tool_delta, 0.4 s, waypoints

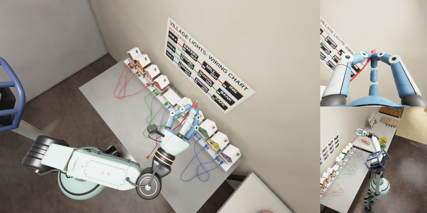R 126 467 167, 51 -21 83, 75 -36 -56, 3, tips 0 -14 145, 3 2 142, -9 7 144. Base. Camera 1247, 5 93 35, 100 -5 0

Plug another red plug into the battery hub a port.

R525499495500503494497t499514493i497500498m515483487 B500500500
